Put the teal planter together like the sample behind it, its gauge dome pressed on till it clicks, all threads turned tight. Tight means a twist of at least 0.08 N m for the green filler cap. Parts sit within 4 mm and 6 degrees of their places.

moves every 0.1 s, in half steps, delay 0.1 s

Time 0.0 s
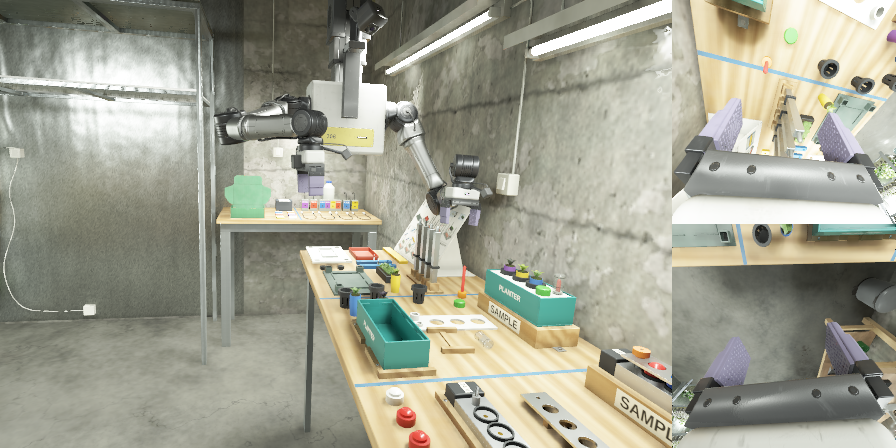C510 R483529530504600498535497406094e418485582 L599554578495599491404493473094e604543656

hold
R500494500 L500494500
R500482500e500482500 L500480500e500482500
R500464500e500464500 L500464500e500464500
R501452498e500454500 L501452498e501454498
R500450500e500454500 L500450500e503456497
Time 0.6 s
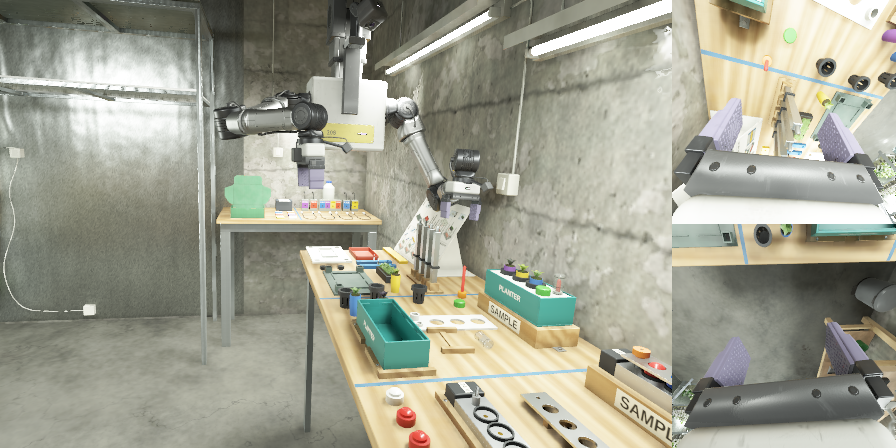C510 R483523530504600498535497406094e418481582 L599548578495599491404493473094e604540656

R500456500e500458500 L500454500e501458498
R500464500e500460500 L500464500e499460502
R500476500e502470501 L500478500e496466505
hold
hold
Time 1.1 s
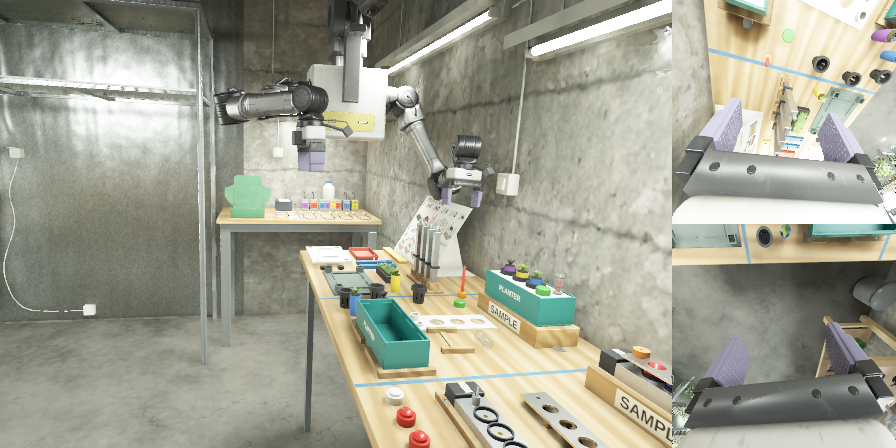C510 R483513530504600498535497406094e418470582 L599539578495599491404493473094e604529656

hold
R500498500
hold
hold
B501500498
B503500495
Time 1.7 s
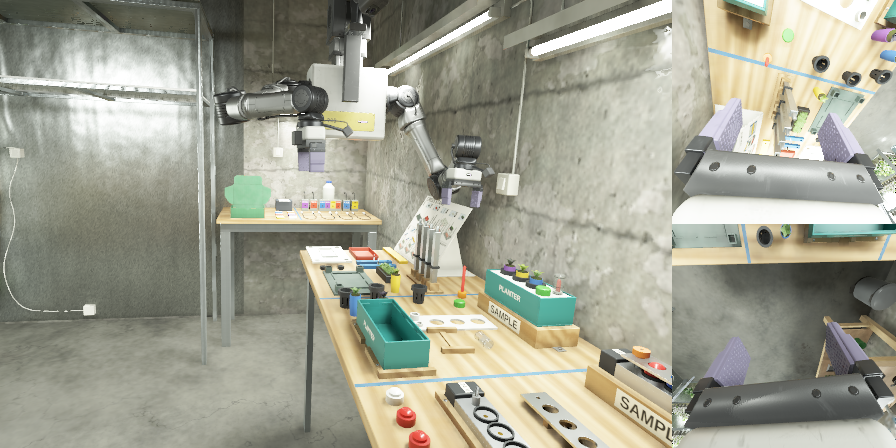C510 R483514530504600498535497406094e418470582 L599539578495599491404493473094e604528656

B505500491
B507500489
B508500486
B510501483
B512501480
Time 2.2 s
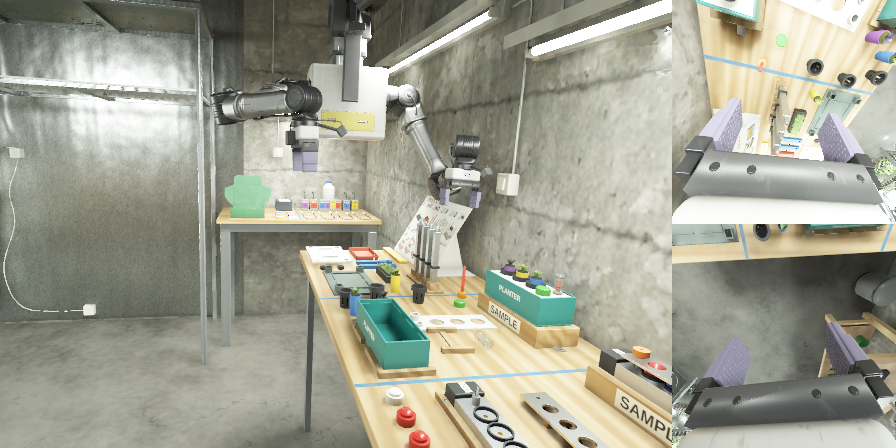C510 R478514528504600498532497405094e415470582 L596539573495599491403493476094e603528650

B514501478
B516501475
B519501472
B521502469
B523504467
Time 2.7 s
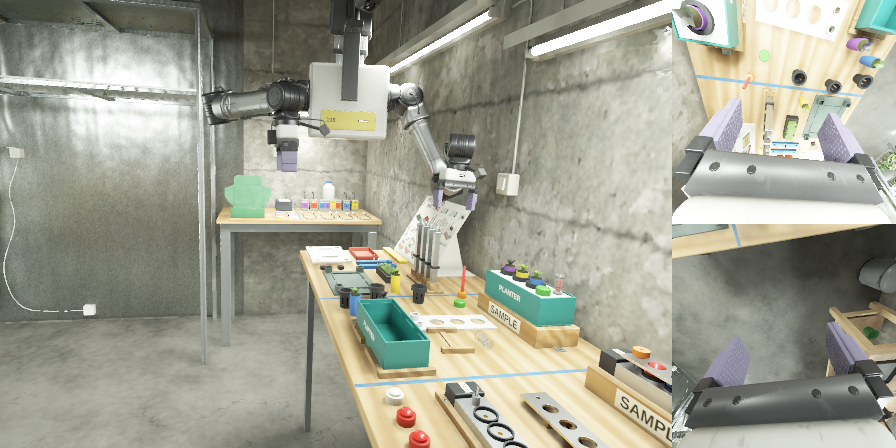C510 R468514524504600498524497403094e408470583 L588539559494599491402493484094e601528634

B526505465
B529505462
B531506459
B534508457
B537510455
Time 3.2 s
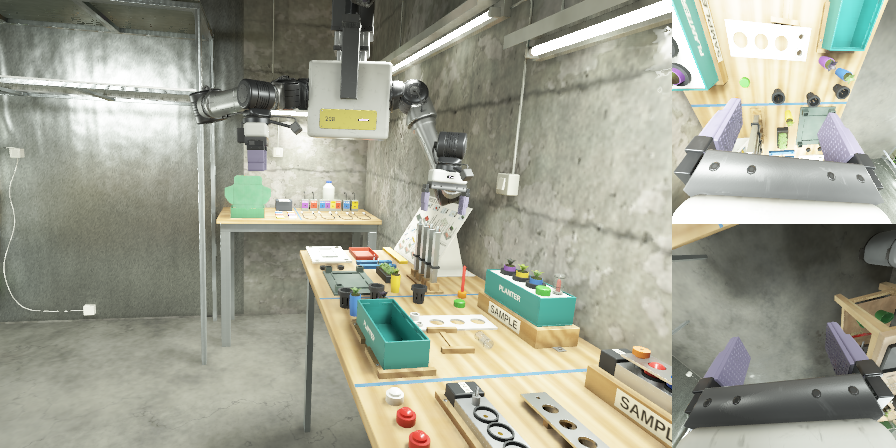C510 R450514516503600497511497401094e398470583 L575539536493599492400493497094e597528607

B539513453
B541515451
B544517450
B547520448
B548523446
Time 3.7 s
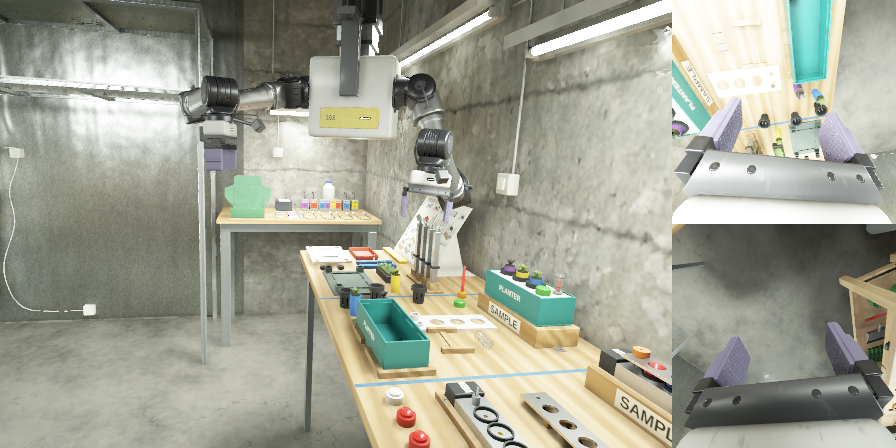C510 R427514507503600497492497400094e390470582 L553539502492599494402493516094e590528571

B550527444
B551530442
B553534441
B553538440
B554542439
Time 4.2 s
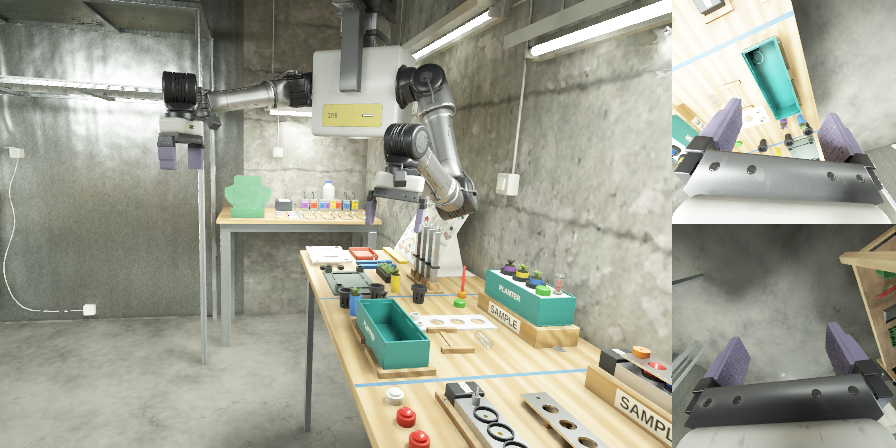C510 R407514498502600496471497404094e387470579 L529539467490599496407493536094e580528526

B553545438
B552549437
B551553437
B550556436
B548559435
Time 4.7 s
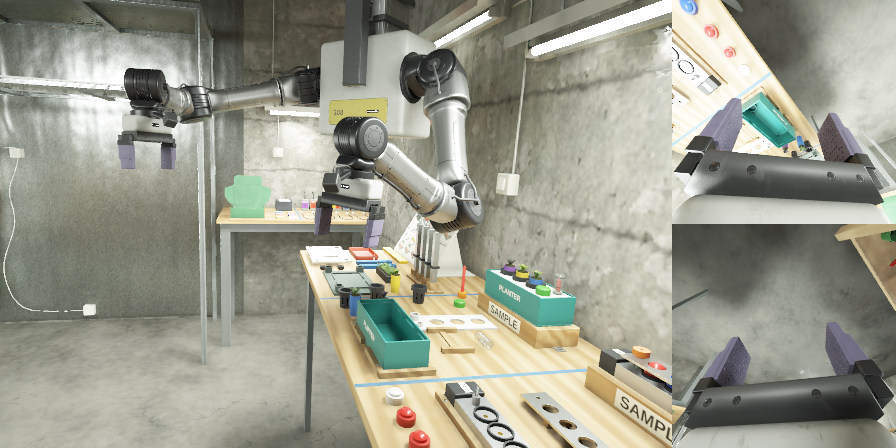C510 R393514491501600496452497412094e390470573 L505539435490599498417493555094e566528478

B546563435
B543566435
B540567435
B536569435
B532570435
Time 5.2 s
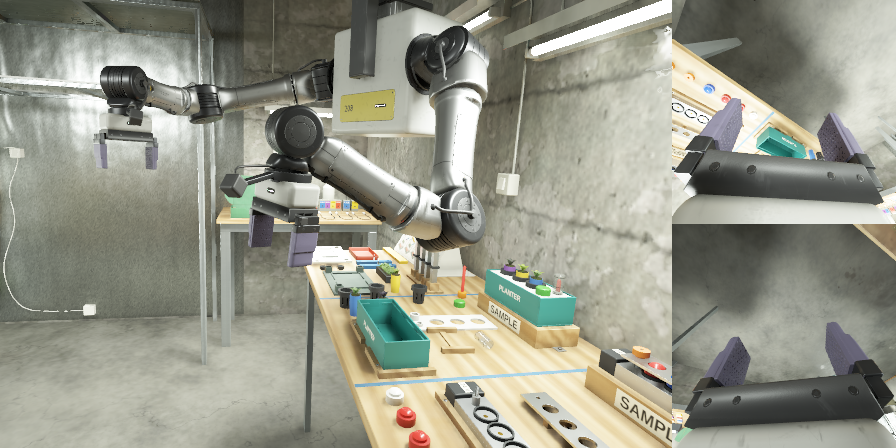C510 R383514484500600496431497428094e402470566 L477539401490599500434493575094e549528430

B529571435
B525571436
B521570437
B517570437
B513569438
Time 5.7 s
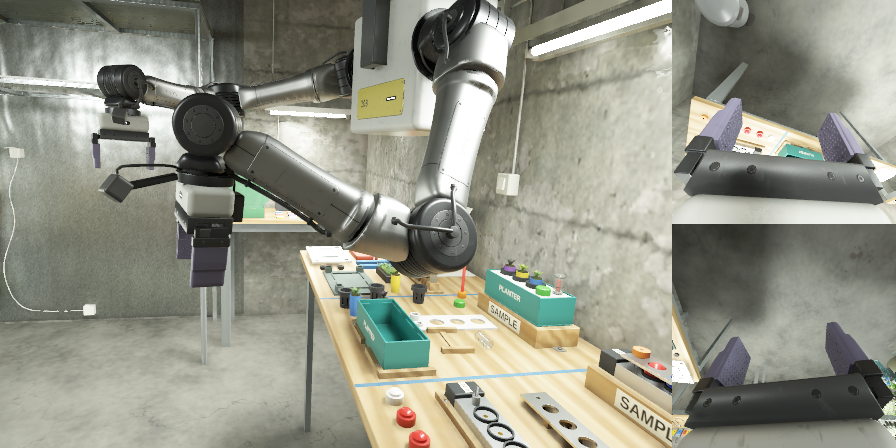C510 R383514482499600496416497447094e421470557 L455539378490599503454493588094e532528390

B510567439
B507565440
B504562441
B501559443
B498556445
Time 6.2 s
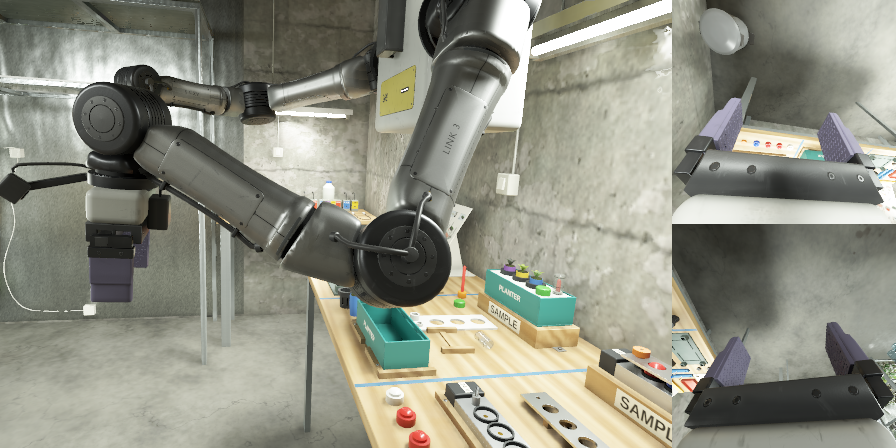C510 R392514483498600496406497467094e445470547 L438539366491599505475493597094e516528360

B495554446
B494551447
B493547449
B491543451
B490539453
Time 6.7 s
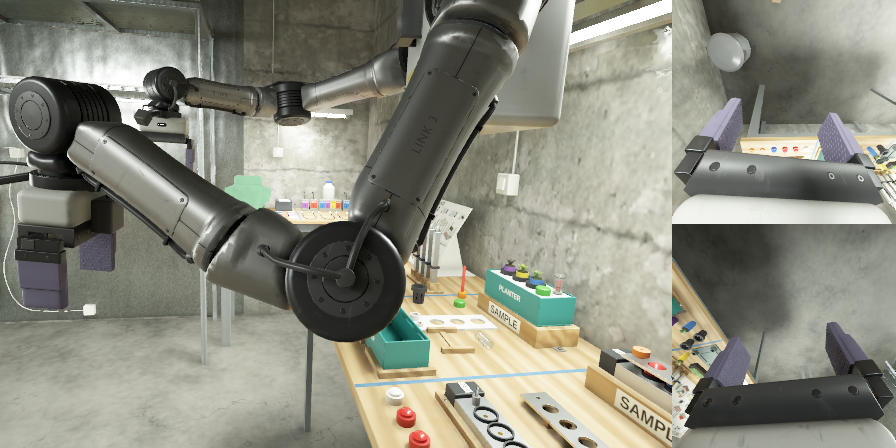C510 R405514486497600496401497486094e471470538 L427539362492599507495493600094e502528341

B490536455
B490534458
B490531460
B489527462
B489524464
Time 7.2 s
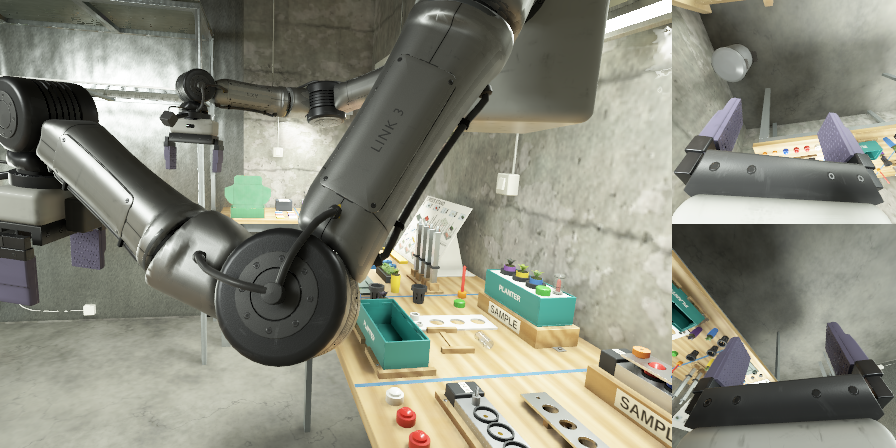C510 R420514490497600497400497503094e493470531 L422539364493599508511493599094e492528331

B491521467
B491519470
B491516473
B492515475
B493513478
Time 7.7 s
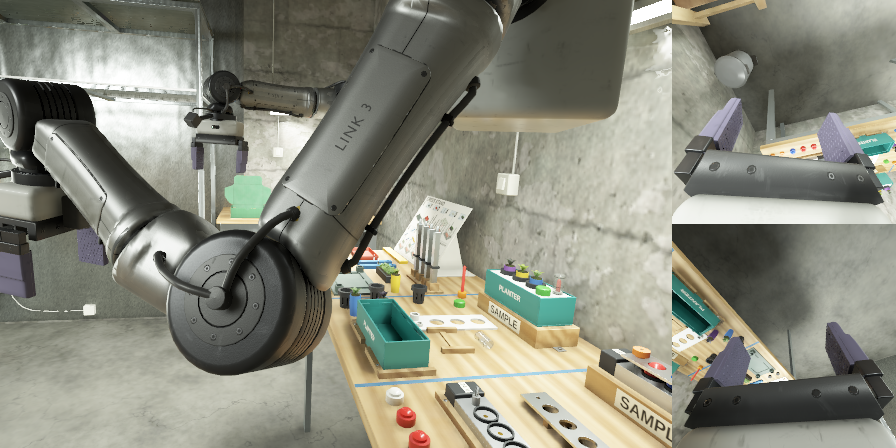C510 R433514494497600497401497515094e511470526 L420539369494599509523493597094e486528327

B494510480
B495508483
B496507486
B496506489
B497504492
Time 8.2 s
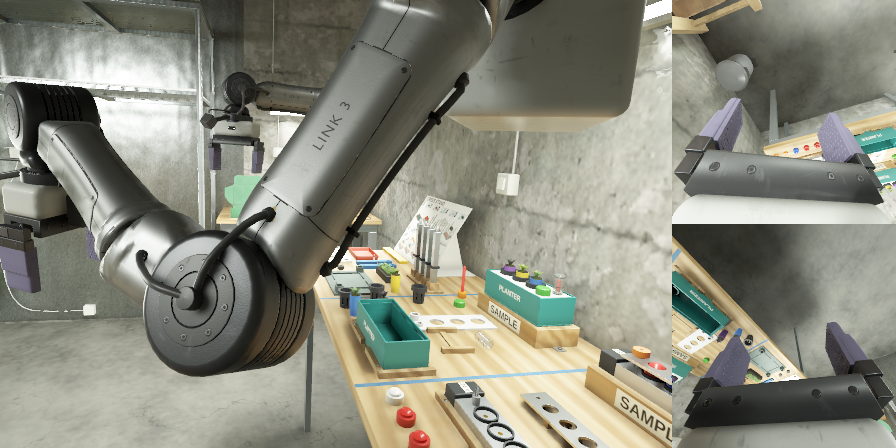C510 R441514497496600498402497522094e521470523 L419539373495599509530493595094e482528327

B499502495
hold
hold
hold
hold
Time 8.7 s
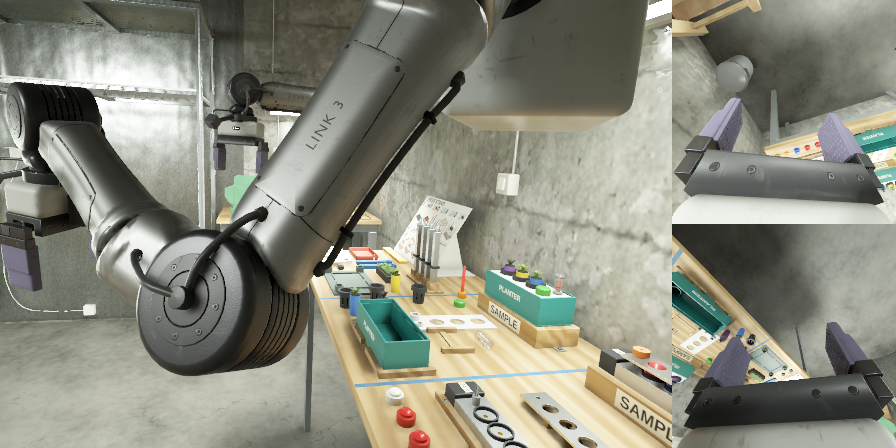C510 R443514498496600498403497523094e523470523 L419539374495599509531493595094e481528327

hold
R502502501
R506510502494504500500
R513522503487508500500
R522534505482512500500
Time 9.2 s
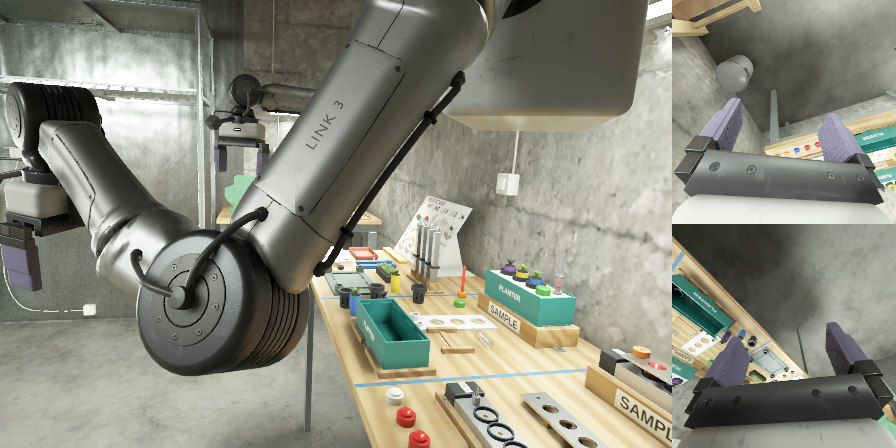C510 R444515498496600495403498525094e524471523 L419539374495599509531493595094e481528327

R529544509477518499500e540522518
R539552513472524499500e550526522
R545556515467530501500e564532524
R552560519463536500500e574534524
R558562524460542500500e584534525
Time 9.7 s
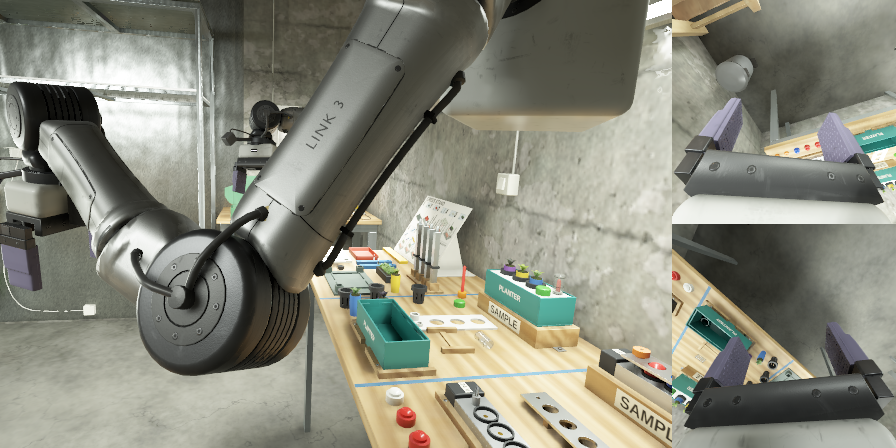C510 R453528501493596472411507545094e535478528 L419539374495599509531493595094e481528327

R566560531459548499500e595530524
R572556539459556499500e602524522
R577552551460562497500e612514520
R582546561461568496500e615504517
R588540573464574496500e617492514
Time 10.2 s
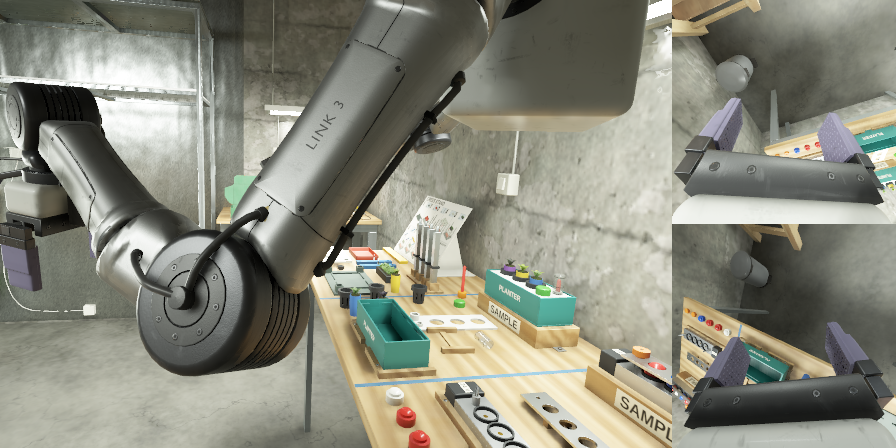C510 R472543512473580447443531576094e561484534 L419539374495599509531493595094e481528327

R597538584467580493500e620480511
R611540588471584488500e618466507
R629544590475588483500e612450505
R643542594479590479500
R653536601484592476500
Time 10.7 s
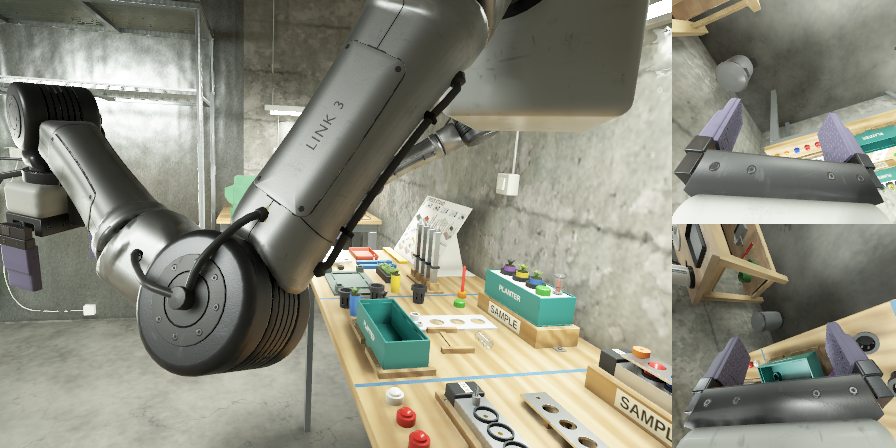C510 R498553532444571457504554584094e592477537 L419539374495599509531493595094e481528327

R660524606492592475500
R667512607499590473500
R672500604505584473500
R674490595512576474500
R672482582519566472500
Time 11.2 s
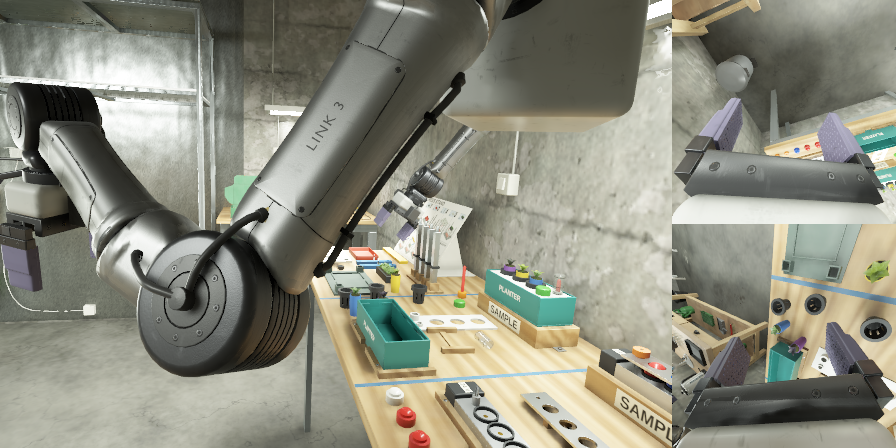C510 R546558562447584507579547540094e611455536 L419539374495599509531493595094e481528327

R662478566522552469500
R651480546522532469500
R634484528519516472500e489450498
R618484517518506473500e483462501
R597480513515500476500e479468503
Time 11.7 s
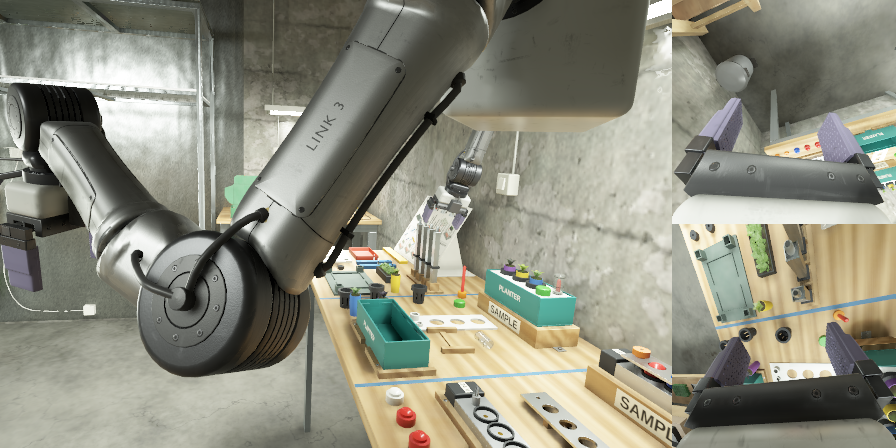C510 R586552576477590538597518516094e612435534 L419539374495599509531493595094e481528327

R580478511511500481500e480470501
R564480508509500484500e483478501
R546482505508498488500e486482501
R533486505505498491500e489486501
R520492504e494494500
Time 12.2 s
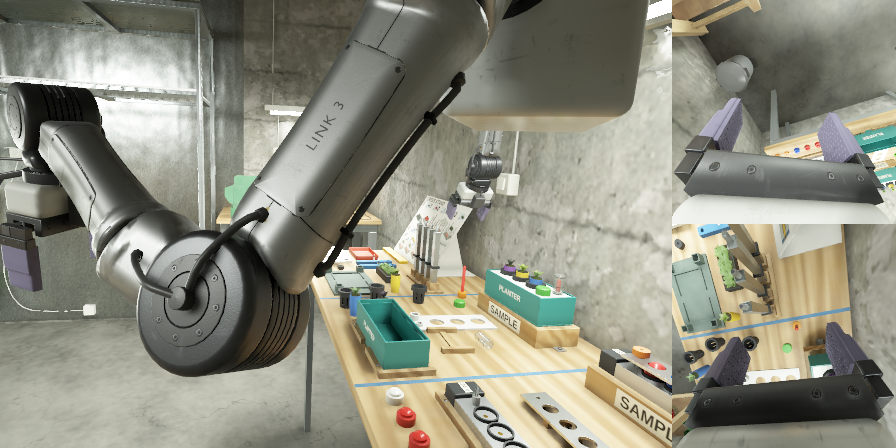C510 R604547579490588547598502517094e607428535 L419539374495599509531493595094e481528327

R510498501501500498500
hold
hold
hold
R500516500497492497500
R500536497494482498460
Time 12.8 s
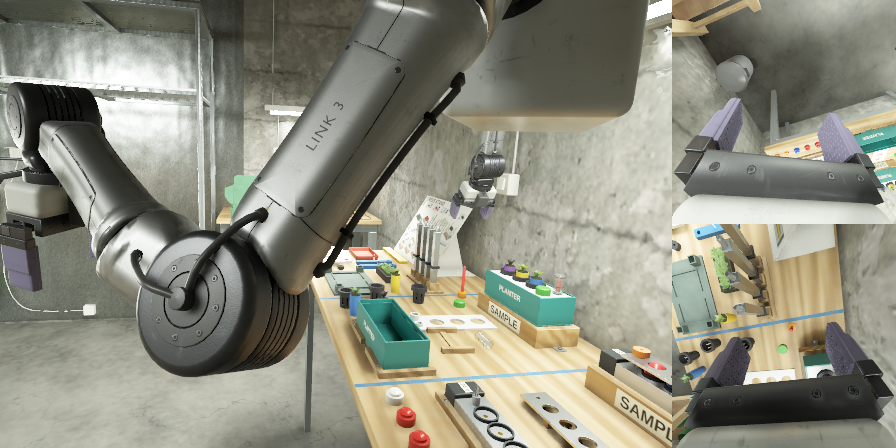C510 R606546579491587548598500517094e607427535 L419539374495599509531493595094e481528327

R502562494491476498460
R502582494491474498460
R502598494491478498500
R501602496494482498460
R503586497497488497460
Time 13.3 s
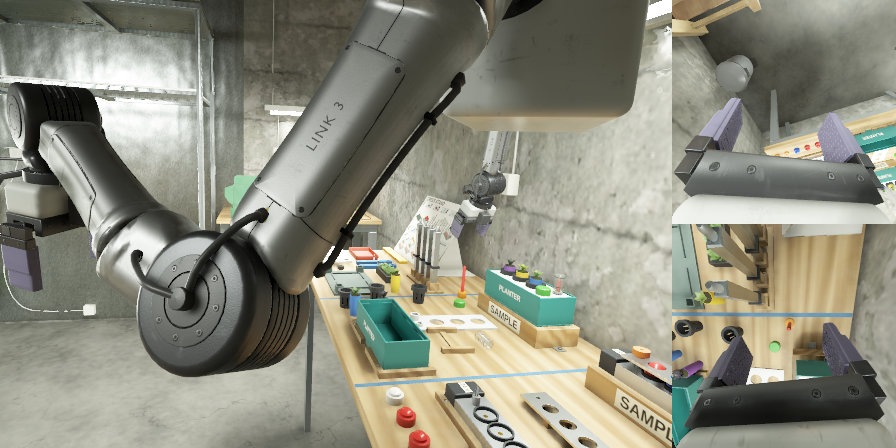C510 R606564578485591539593500537083e613444535 L419539374495599509531493595094e481528327

R501564498498494499466
R502540501500498500500
R502526501
R502514501
R502510501
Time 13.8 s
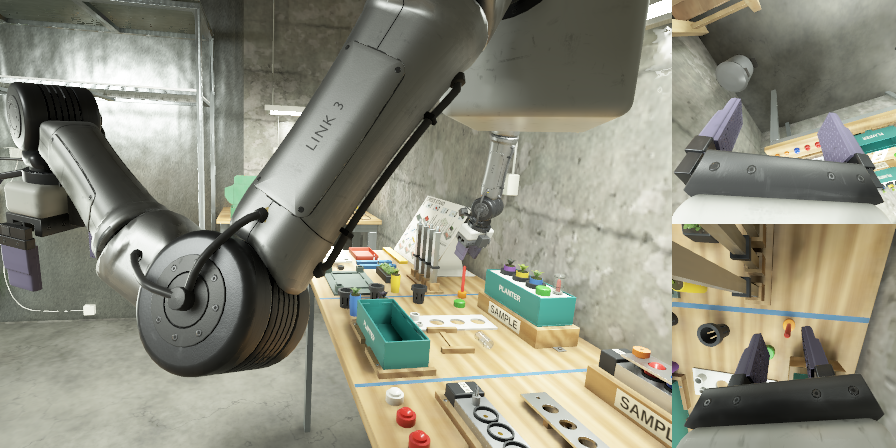C510 R606580578483591537591500542040e614460534 L419539374495599509531493595094e481528327

hold
hold
hold
hold
R499512502
R497526503
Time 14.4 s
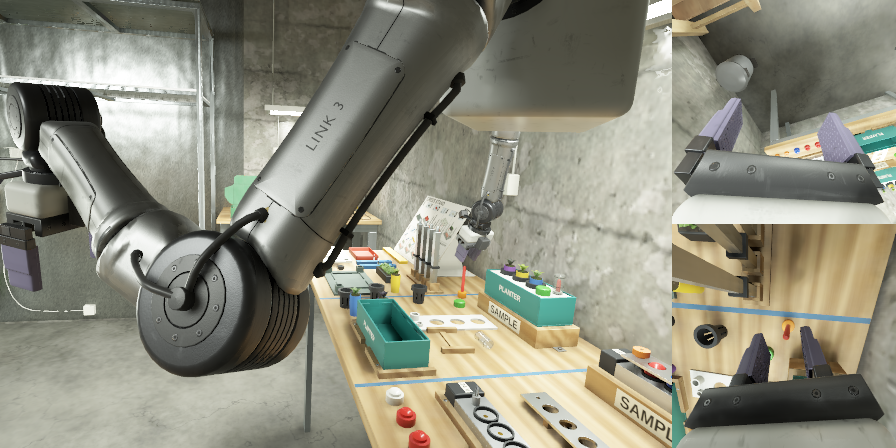C510 R606581578483591537591500542040e614462534 L419539374495599509531493595094e481528327

R497536503
R499536504
R500534506
R499530504
R499522504
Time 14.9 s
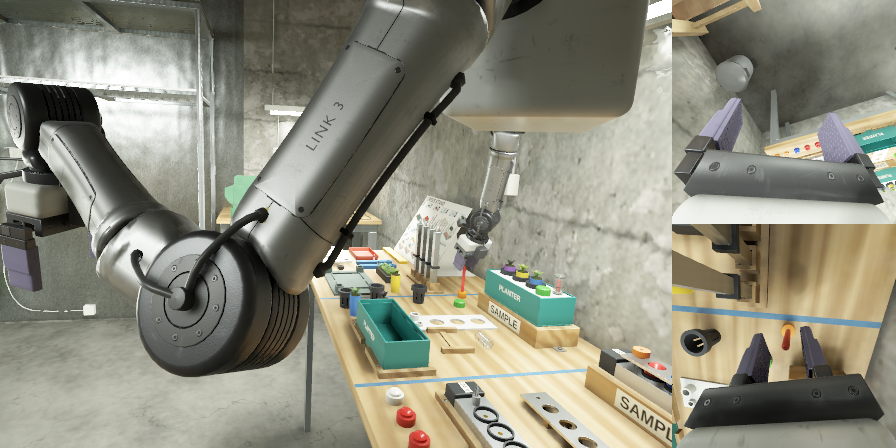C510 R606589579483591537591500542040e613471532 L419539374495599509531493595094e481528327

R499514504500500500460
R500508503
hold
R500502500
hold
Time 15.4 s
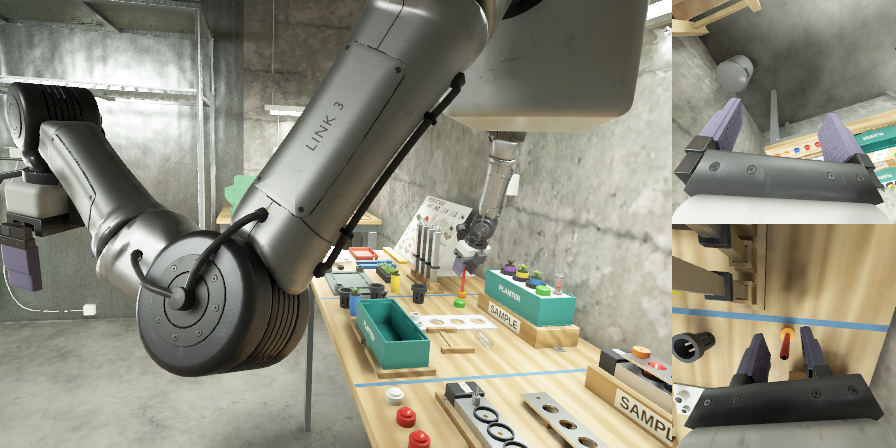C510 R606593579483592537591500542040e613475531 L419539374495599509531493595094e481528327

hold
hold
hold
hold
hold
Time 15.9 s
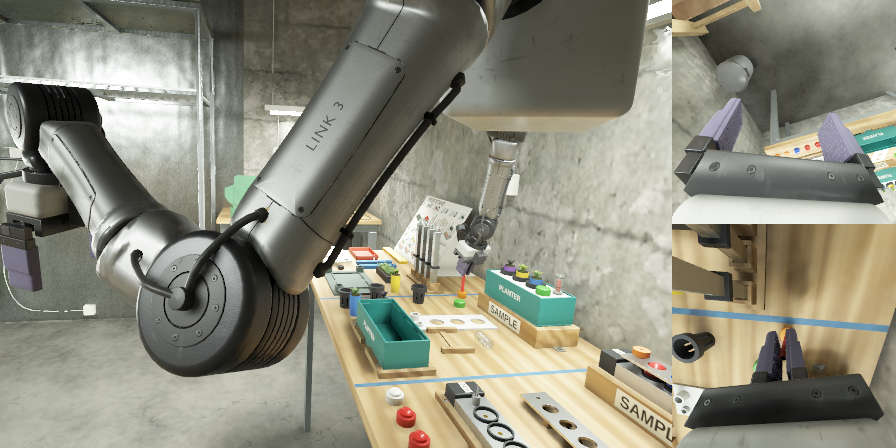C510 R606593579483592537591500542009e613475531 L419539374495599509531493595094e481528327

hold
R498484499
R497466497
R492458488
R484458473
R479460463499500502500
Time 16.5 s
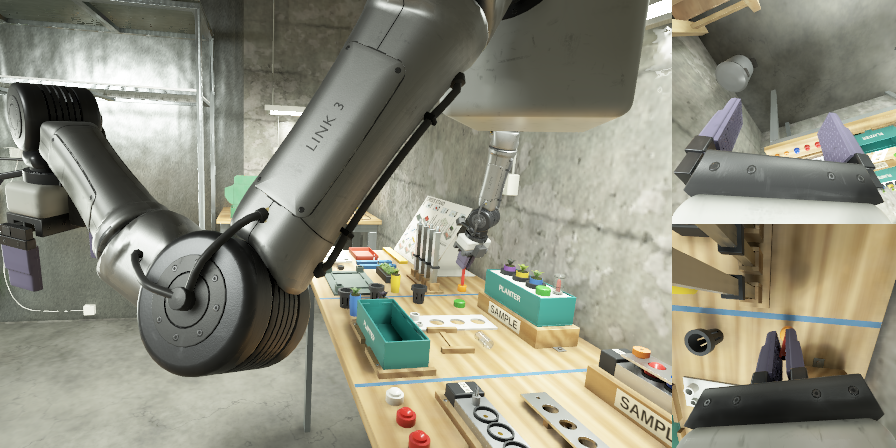C510 R605586578483591537591500542009e613469533 L419539374495599509531493595094e481528327

R472460452
R467464437
R459466425
R452468411
R446470400
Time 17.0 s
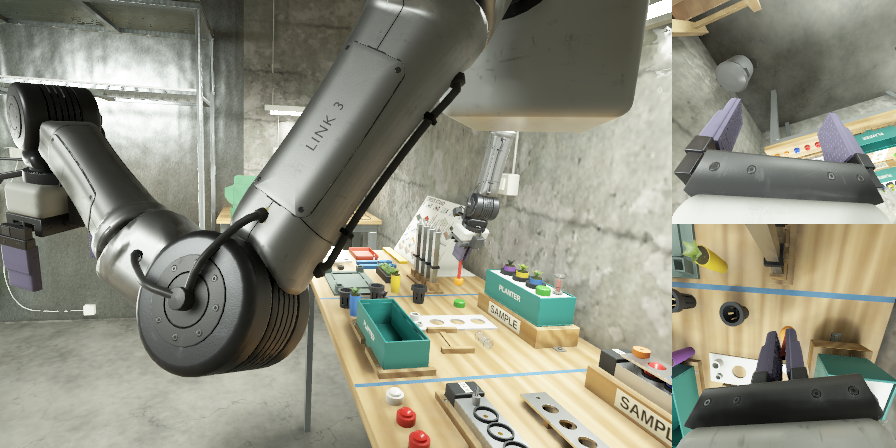C510 R597577564483591537591500542009e614455535 L419539374495599509531493595094e481528327

R441476394
R440480392
R440482392
R440484392
R438488391
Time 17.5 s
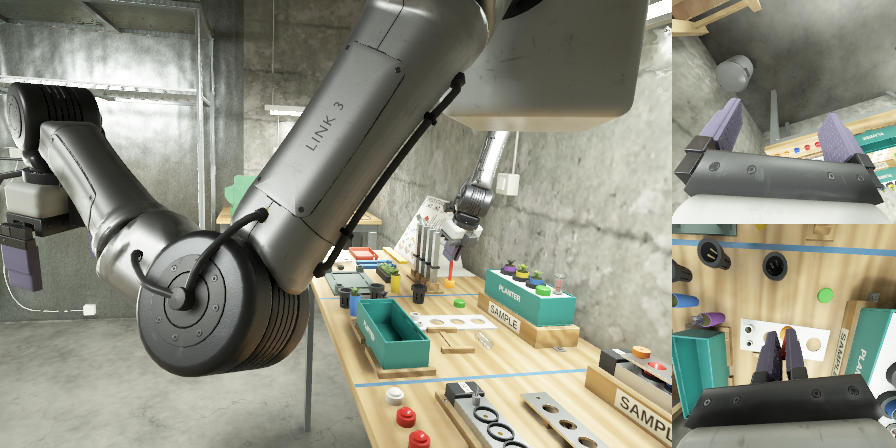C510 R581570533483591537591500542009e613451535 L419539374495599509531493595094e481528327

R440490392
R440492392
R440494392
R439496390
R439498390
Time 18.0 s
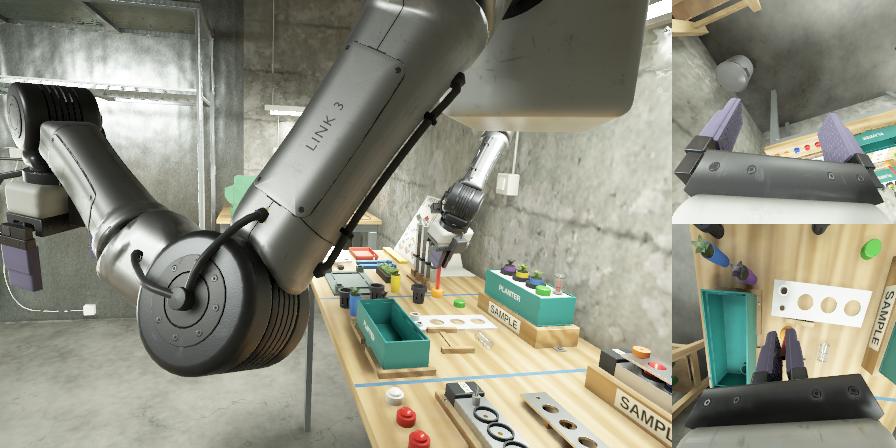C510 R566568507483592536591500542009e612467533 L419539374495599509531493595094e481528327

R441500391
R441504394
R444506399e455616451
R449508409
R459510431
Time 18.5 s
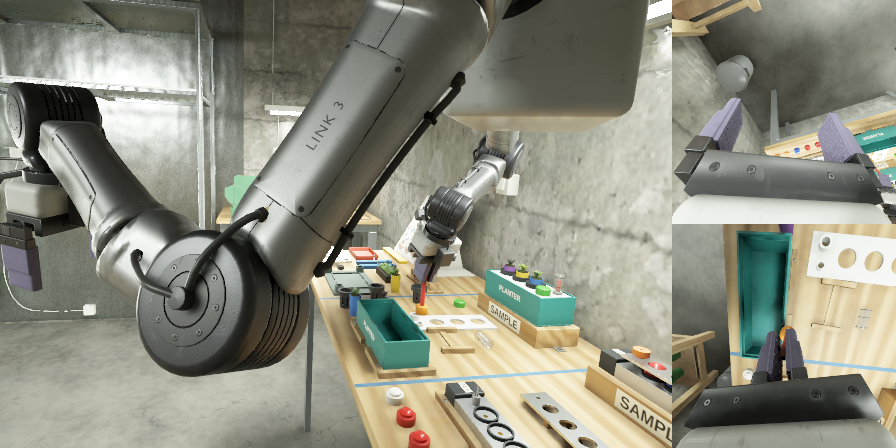C510 R551568478483592536591500542009e605498523 L419539374495599509531493595094e481528327

R474512451
R484512470
R490510484
R495508493
R498506496
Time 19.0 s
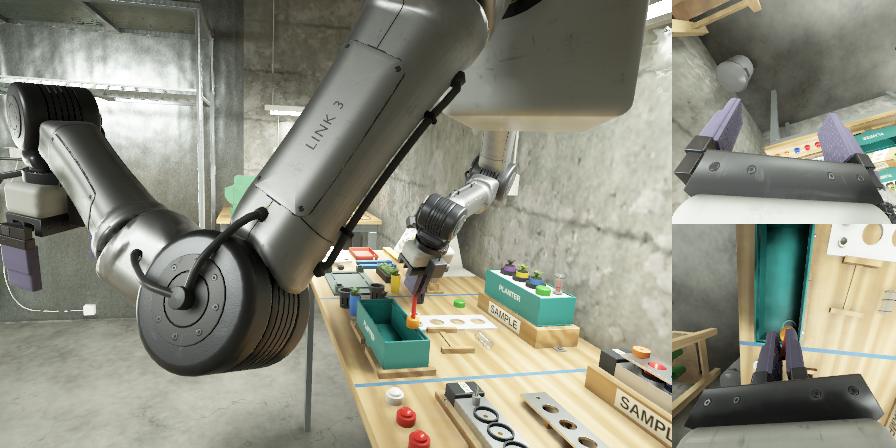C510 R544571465483592536591500542009e598512515 L419539374495599509531493595094e481528327

R500504497
hold
hold
R502502501
R502510501
R504522501499500502500
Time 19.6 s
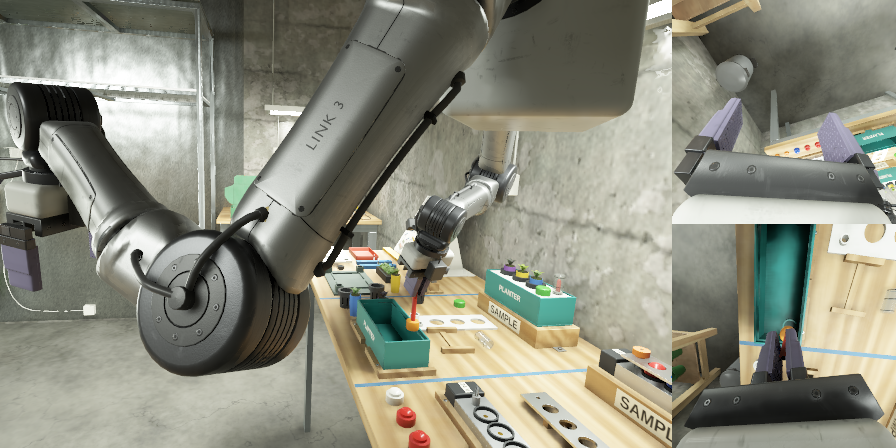C510 R544572465483592536591500542009e598513514 L419539374495599509531493595094e481528327

R505532504495500503500
R506542508490500505500
R505546510487500509500
R506546508484500510500
R506542508485500508500
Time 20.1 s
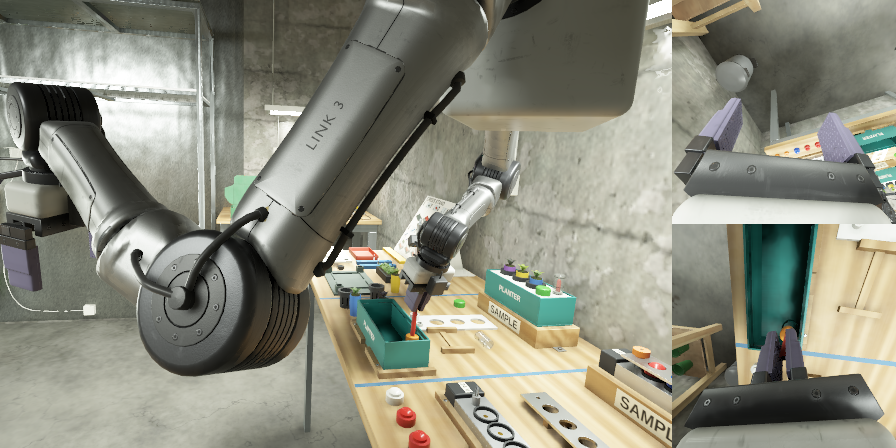C510 R545582467478593529591508542009e600511515 L419539374495599509531493595094e481528327

R503534508488500508500
R502524504
R502514501
R502506501
R503502503
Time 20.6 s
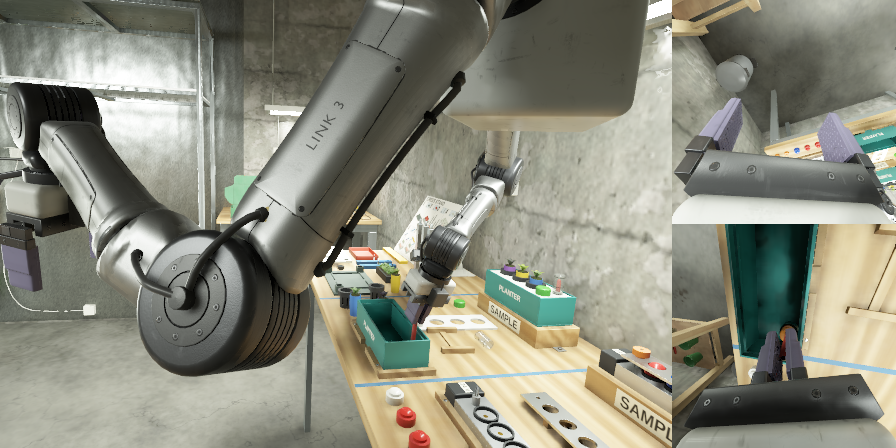C510 R546589468474594523590515541009e602509516 L419539374495599509531493595094e481528327

R503500503504500495500
R498500499509500492500
R494502492516500490500
R494502489519500490500
R492506488516500490500
